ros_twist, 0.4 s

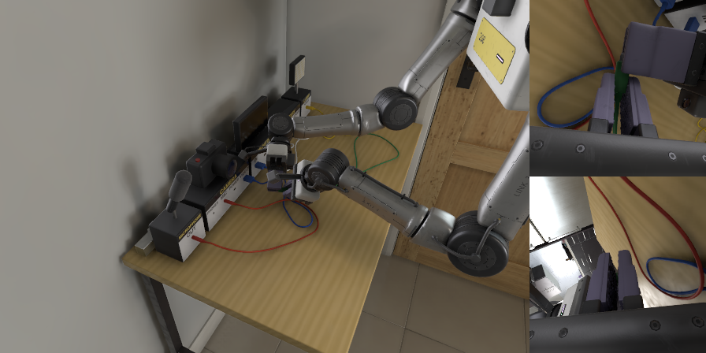R 531 84 864, -4 88 -48, 3 -48 -88, 6. L 487 90 859, 52 -39 -76, 4 -88 48, 11. Base. Camera 413 824 1493, 15 -77 -62, -98 -17 -2

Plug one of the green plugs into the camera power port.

right_twist: {linear: {x: 0.000, y: 0.000, z: 0.002}, angular: {x: 0.00, y: 0.01, z: 0.00}}
right_gripper: {position: 0.030}
left_twist: {linear: {x: 0.000, y: 0.000, z: 0.000}, angular: {x: 0.00, y: 0.00, z: 0.00}}
left_gripper: {position: 0.000}
cmd_vel: {linear: {x: 0.000, y: 0.000}, angular: {z: 0.000}}
